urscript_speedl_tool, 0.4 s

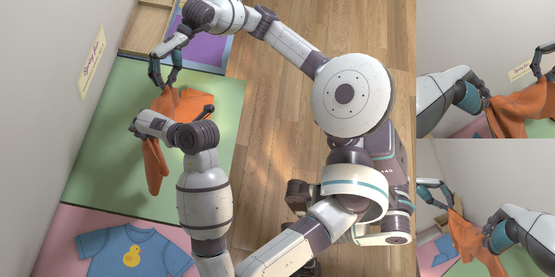R -63 1218 944, 5 76 -65, -96 -14 -23, 0, tips 22 54 150, 31 70 154, 6 68 152. L -105 1167 723, -19 94 27, 91 27 -32, 0, tips 20 -55 151, 33 -65 154, 6 -66 153. Base. Camera 2389, 5 85 52, 100 -6 0

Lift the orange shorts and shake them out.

speedl(in_tool([0.011, 0.002, -0.049, 0.15, -0.10, -0.29]), a=5) # right
rq_move(255) # right
set_thumb([0.000, 0.000, 0.000]) # right
set_index([0.000, 0.000, 0.000]) # right
set_middle([0.000, 0.000, 0.000]) # right
speedl(in_tool([-0.005, 0.041, 0.092, -0.02, 0.48, 0.07]), a=5) # left
rq_move(255) # left
set_thumb([0.000, 0.000, 0.000]) # left
set_index([0.000, 0.000, 0.000]) # left
set_middle([0.000, 0.000, 0.000]) # left
set_base([0.000, 0.000, 0.000])
